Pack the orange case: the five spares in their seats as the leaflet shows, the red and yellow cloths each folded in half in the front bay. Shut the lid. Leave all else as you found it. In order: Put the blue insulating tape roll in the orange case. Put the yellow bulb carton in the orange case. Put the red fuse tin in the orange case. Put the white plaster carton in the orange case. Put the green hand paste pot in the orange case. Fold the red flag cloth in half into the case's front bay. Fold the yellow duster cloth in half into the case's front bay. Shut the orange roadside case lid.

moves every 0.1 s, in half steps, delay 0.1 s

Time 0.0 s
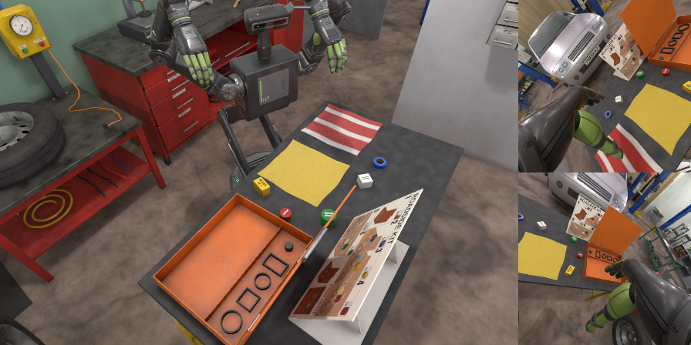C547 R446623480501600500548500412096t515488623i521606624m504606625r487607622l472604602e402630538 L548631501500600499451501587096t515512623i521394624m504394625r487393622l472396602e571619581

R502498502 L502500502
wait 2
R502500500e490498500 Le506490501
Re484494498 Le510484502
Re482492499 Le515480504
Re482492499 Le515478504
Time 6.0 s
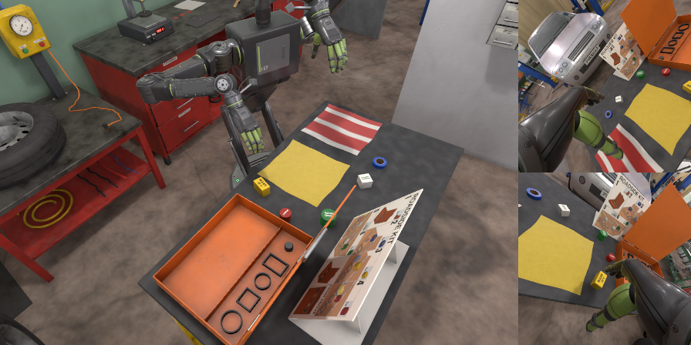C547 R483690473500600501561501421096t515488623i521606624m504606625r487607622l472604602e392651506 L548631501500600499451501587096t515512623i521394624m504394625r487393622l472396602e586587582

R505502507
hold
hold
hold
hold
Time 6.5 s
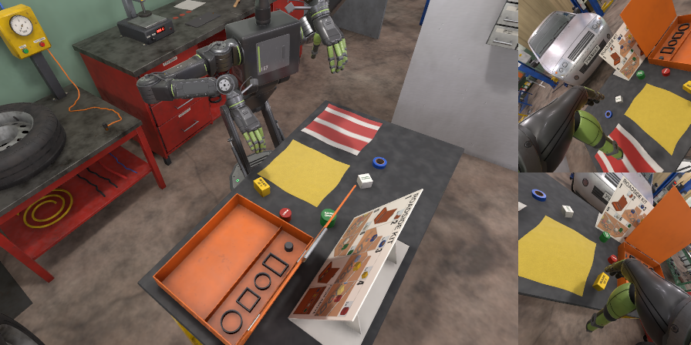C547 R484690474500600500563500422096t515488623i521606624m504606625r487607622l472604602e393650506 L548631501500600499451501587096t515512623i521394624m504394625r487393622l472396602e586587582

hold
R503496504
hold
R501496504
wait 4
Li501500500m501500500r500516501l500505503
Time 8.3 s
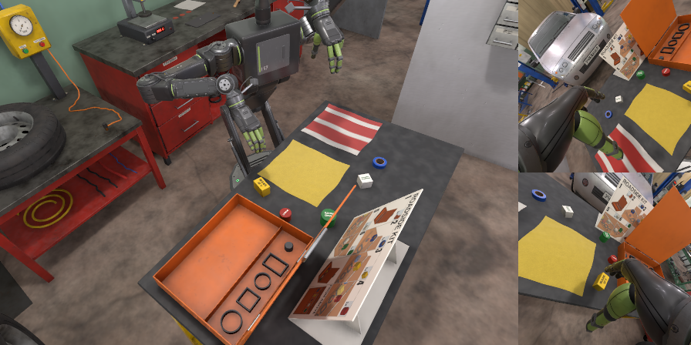C547 R484690474500600500563500422096t515488623i521606624m504606625r487607622l472604602e393650506 L548631501500600499451501587096t515512623i523394624m506394625r490460570l479462562e586587582

Ri502500500r500456492l502471507 Lr500500498
Ri502500500m502500500r502438465l506442491 Lr500500498l500499499
Rr503453448l507442463
Rr502479458l505468455 Lr500499499
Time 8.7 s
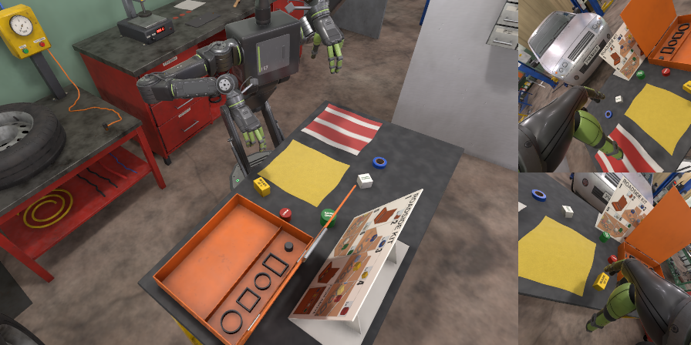C547 R484690474500600500563500422096t515488623i523605624m506606625r489549600l475557603e393650506 L548631501500600499451501587096t515512623i523394624m506394625r490460567l479461560e586587582

Rr501497481l501493468
Rl500500490
Rr500500498l501500498 L503498504t500497501i501504501m500504500
Rr500500498l501500498 L510506502t500488501i501515501m500512500
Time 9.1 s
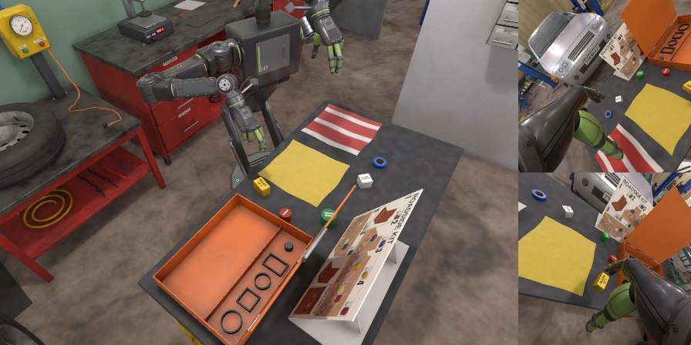C547 R484690474500600500563500422096t515488623i523606624m506606625r490539570l479538563e393650506 L548631501500600499451501587096t515512623i523395624m506394625r490460567l479461559e586587582

Rr500500498 L520518499m500512500
Rr500500498 L539538492t500488500i500509500m500511500
L557554487500502500500t500492501i499501500m500504500r500500499
Rr500501499l500501499 L568566484500504500500t500497500i500501500m500502500
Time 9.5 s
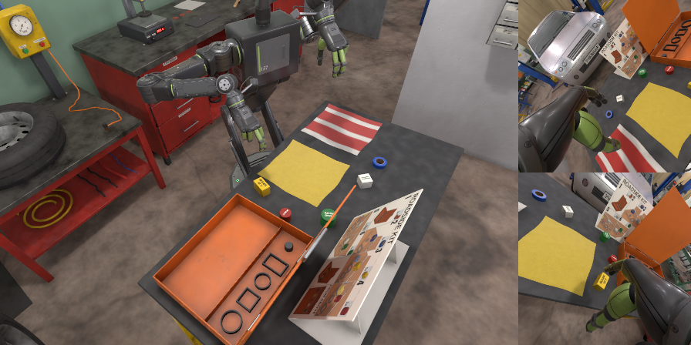C547 R484690474500600500563500422096t515488623i523606624m506606625r490539567l479538561e393650506 L553637499500600500451500587074t515498624i524409626m506408625r490460567l479461559e589589581

Rr500501499 L572572483i500501500m500502500e545538501
L574574483500502500500e541540502
L572572483498504500500e541542502
L572574483
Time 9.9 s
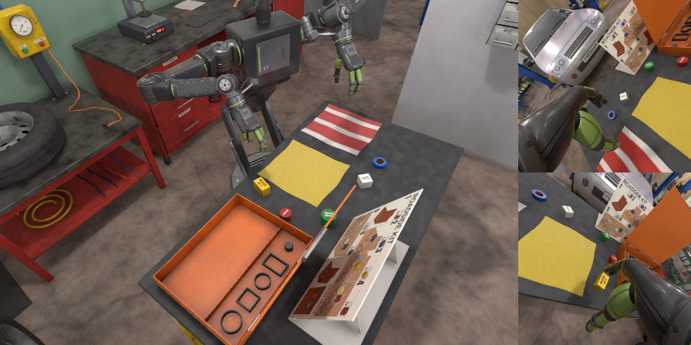C547 R484690474500600500563500422096t515488623i523606624m506606625r490540566l479539560e393651506 L569653495500600500454500589071t515496624i524410626m506410625r490460566l479461559e599597581

L570574483500504500500
L566578484
L564582484498502500500e527544494
L560584485498502500500
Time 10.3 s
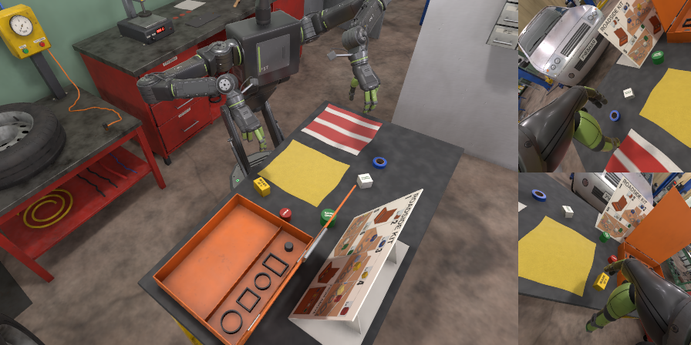C547 R484690474500600500563500422096t515488623i523606624m506606625r490540566l479539560e393651506 L583670491500600500456500590071t515497624i524410626m506410625r490460566l479461559e607608581

L559586487498504500500
L559588487
L559586487500502498500e516548487
L558586485500502498500e512546486
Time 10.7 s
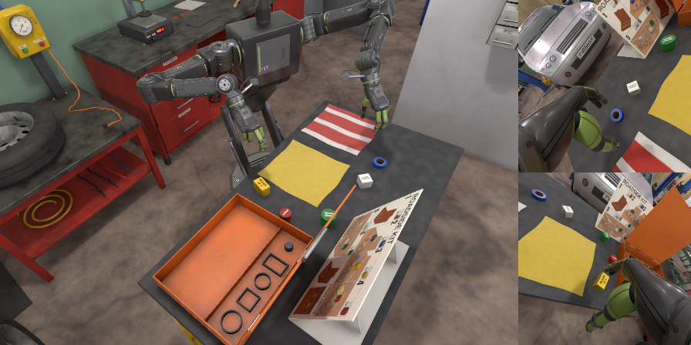C547 R484690474500600500563500422096t515488623i523606624m506606625r490540566l479539560e392651506 L596689487500600500458500591071t515497624i524410626m506410625r490460566l479461559e613618579

L556584485498504500500e519566489
L555584488e519572491
L553576488498502500500
L541558490
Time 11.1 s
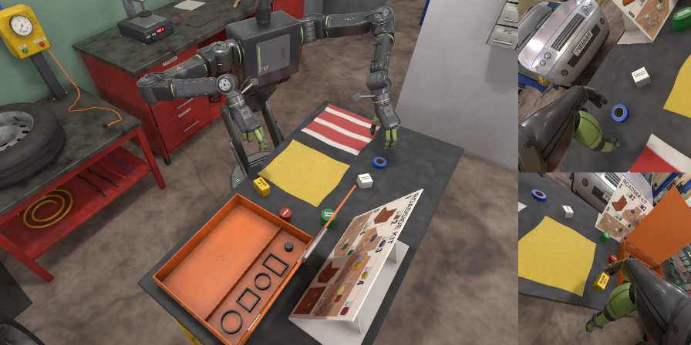C547 R484690474500600500563500422096t515488623i523606624m506606625r490540566l479539560e392651506 L608708484500600500460500592071t515497624i524410626m506410625r490460566l479461559e616631577

L525540494
L512518498
L504504501
hold
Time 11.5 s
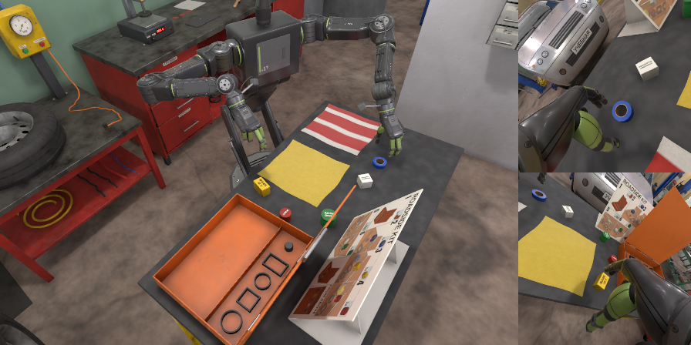C547 R484690474500600500563500422096t515488623i523606624m506606625r490540566l479539560e392651506 L613715483500600500461500592071t515497624i524410626m506410625r490460566l479461559e617638575

L500498502500500500500
hold
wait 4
L499494504
hold
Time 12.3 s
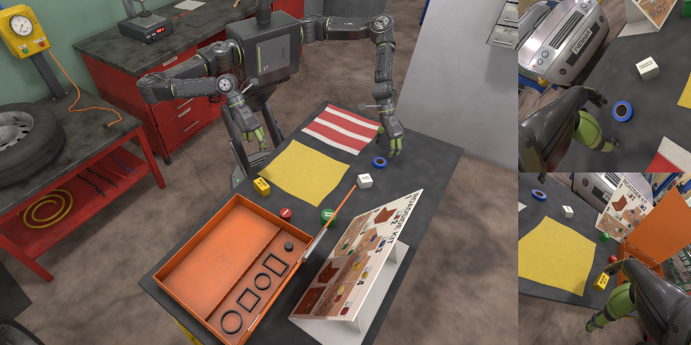C547 R484690474500600500563500422096t515488623i523606624m506606625r490540566l479539560e392651506 L613715483500600500461500592071t515497624i524410626m506410625r490460566l479461559e617638575

hold
hold
L499504496
L494512489
L491520479500502500500
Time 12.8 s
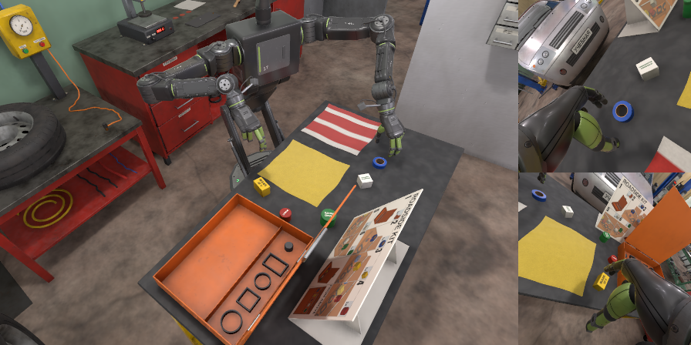C547 R484690474500600500563500422096t515488623i523606624m506606625r490540566l479539560e392651506 L613715482500600500461500592071t515497624i524410626m506410625r490460566l479461559e617638575

L488528473
L488536473
L491538479
L494534489e486520476
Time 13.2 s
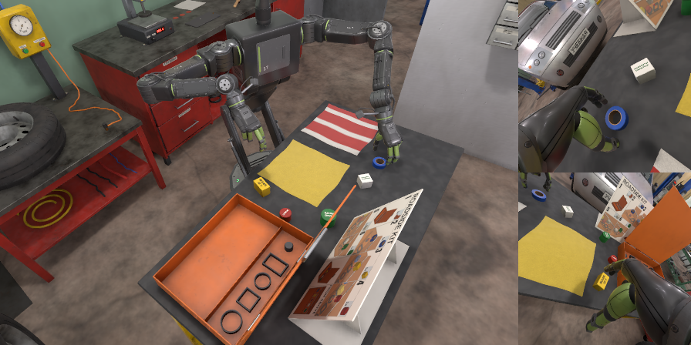C547 R484690474500600500563500422096t515488623i523606624m506606625r490540566l479539560e392651506 L611722477500600501461499592071t515497624i524410626m506410625r490460566l479461559e614642569

L497530496
L500522502
L501514504
L500506502
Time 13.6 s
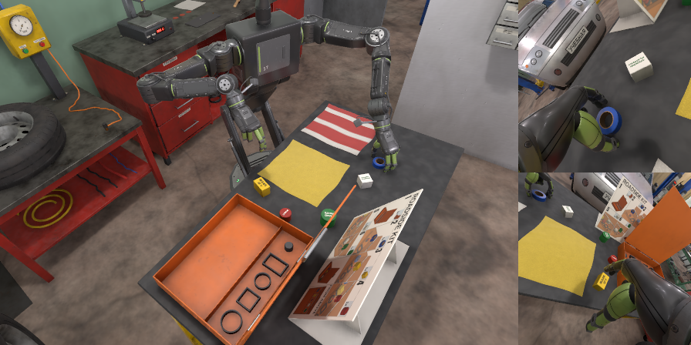C547 R484690474500600500563500422096t515488623i523606624m506606625r490540566l479539560e392651506 L610729475500600500462500592071t515497624i524410626m506410625r490460566l479461559e612646565

hold
L501504504
Lt500495500i500504500m501505501
hold
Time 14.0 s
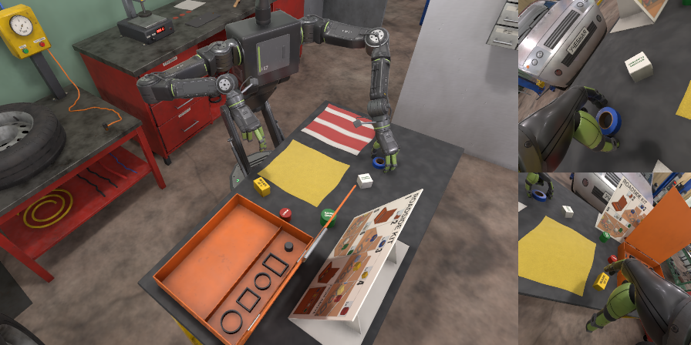C547 R484690474500600500563500422096t515488623i523606624m506606625r490540566l479539560e393651506 L610729475500600499461501592070t515497624i524410626m506411625r490460566l479461559e612646565

Lt500495500i500504500
Lt500495500i500504500m500505500
Lt500495500i500504500m500505500
Li500505500
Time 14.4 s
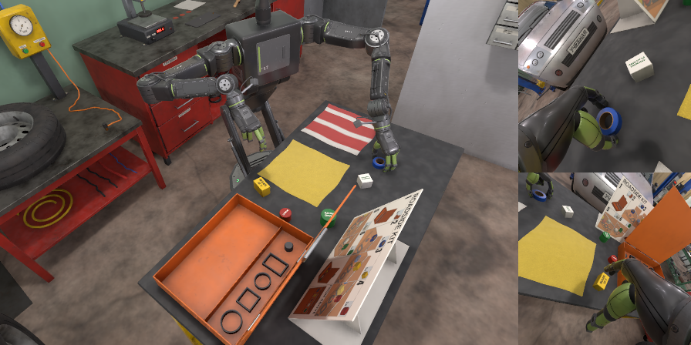C547 R484690474500600500563500422096t515488623i523606624m506606625r490540566l479539560e393651506 L610729474501600499461501592061t515491624i524416626m506413625r490460566l479461559e612646565

Lt500495500i500505500m500501500
Li500505500
Lt500496500i500505500
Lt500495500i500505500m500501500
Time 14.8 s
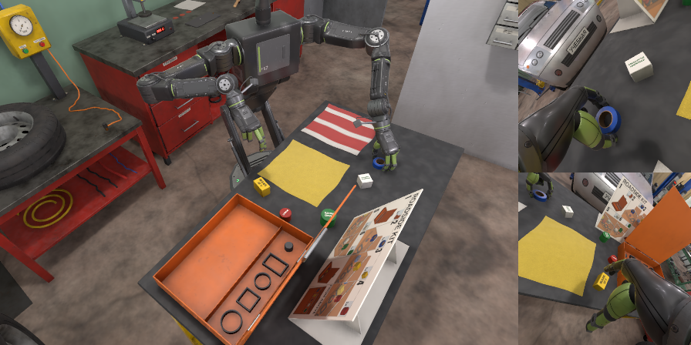C547 R484690474500600500563500422096t515488623i523606624m506606625r490540566l479539560e392651506 L610729475500600499461501592056t515488624i524422626m506413625r490460566l479461559e612646565

Lt500499500i500501500m500501500
Lt501486499i499506499m500507500r500500499l500500499
Lt502473495i499513497m500513498r500500497l500500497
Lt503463491i498518496m500518497
Lt503466491i498519496r500500497l501499497
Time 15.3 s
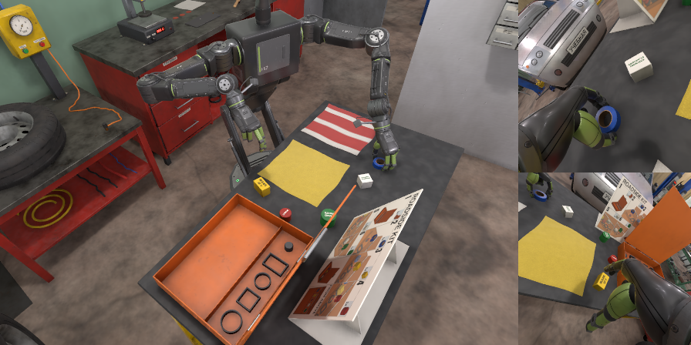C547 R484690474500600500563500422096t515488623i523606624m506606625r490540566l479539560e393651506 L610729475500600500461500592047t515484624i524422625m506421624r490460564l478461557e612646565

Lt503465490i498525495m500513497r500500497l501499498
Lt504465490l501499498
Lr500500497l500500498
Ll500500498
Lr500499497l500500498
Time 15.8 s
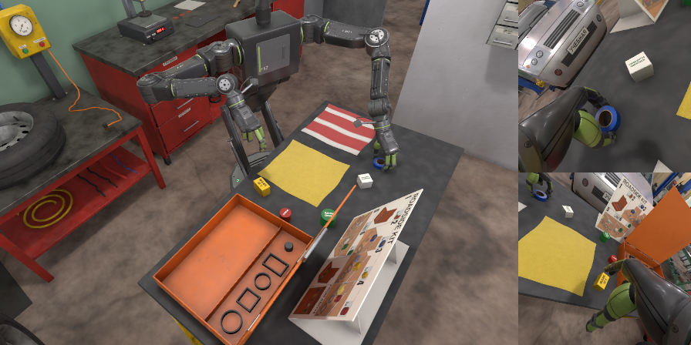C547 R484690474500600500563500422096t515488623i523606624m506606625r490540566l479539560e393651506 L610729475500600499461501592046t515484624i525423626m506422624r490460560l479460554e612646565

L499494506
L499480506r500499498l500499498
L499456506500504500500
R501496504 L497436509500508500500
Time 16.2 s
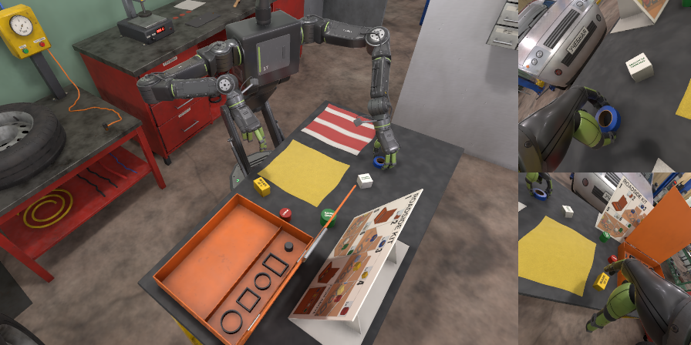C547 R484690474500600500563500422096t515488623i523606624m506606625r490540566l479539560e393651506 L610726475500600500462500592046t514484624i525423626m507422624r490459557l478459552e612646566

L494426515500516500500t505464489r499499499e512460525
L491422520500526500500e513456530
L486428526500534500500
L481438533500538502500
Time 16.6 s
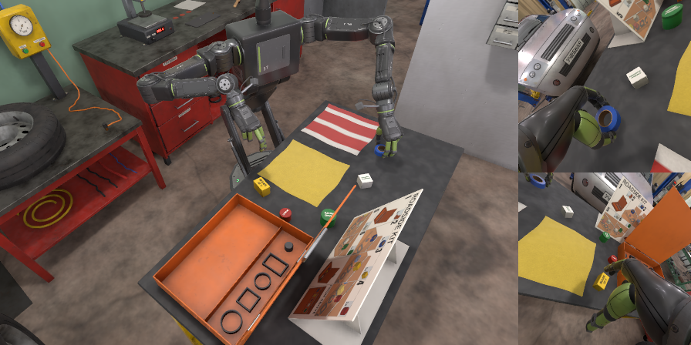C547 R484690474500600500563500422096t515488623i523606624m506606625r490540566l479539560e392651506 L609711478501600500475500597046t514484624i525423626m507422624r490458556l478459551e615637571

L476458544500536502500
L473474549500534500500
L476488544502526500500
L484494531500518502500
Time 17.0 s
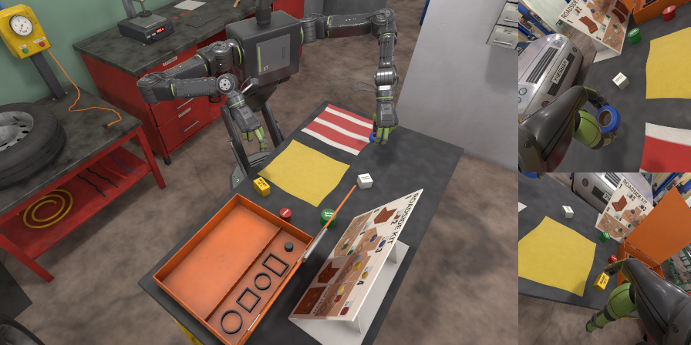C547 R484690474500600500563500422096t515488623i523606624m506606625r490540566l479539560e393651506 L603703487501600500501500600046t514483624i525423626m507422624r490458556l478459551e619634582

L492498515t506464489i496524494r500499499
L497500507
hold
hold
